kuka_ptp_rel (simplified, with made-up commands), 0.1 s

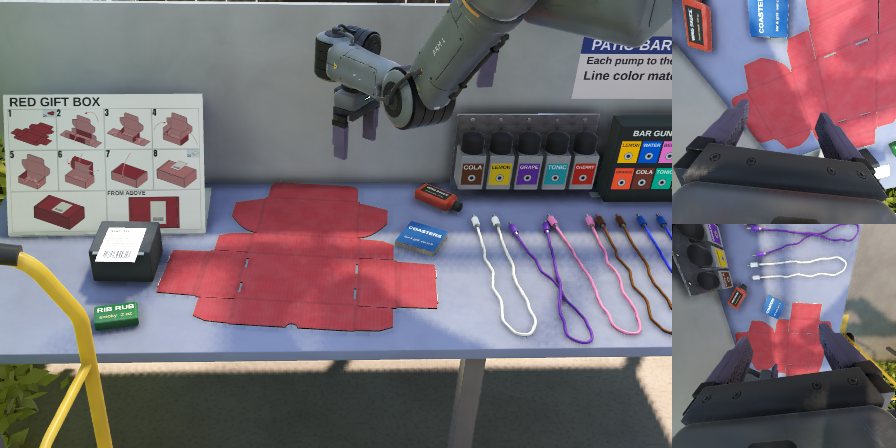R joints 99 19 -110 141 -73 -8 165, 241 -89 423, 0 0 -100, -71 70 0, 94. L joints 26 -10 -26 61 -64 -87 91, 463 -33 221, 0 0 -100, 0 100 0, 94. Torso joints 733. Base. Camera -343 1191 997, 47 -68 -56, -81 -58 2

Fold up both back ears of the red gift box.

R: PTP_REL {A1 -0.02, A2 -0.01, A3 -0.02, A4 0.07, A5 0.00, A6 -0.02, A7 0.07}
L: PTP_REL {A1 -0.07, A2 -0.01, A3 -0.01, A4 0.05, A5 -0.01, A6 -0.02, A7 0.03}
SET_base({forward 2.0, left -4.7, turn_left -2.47})
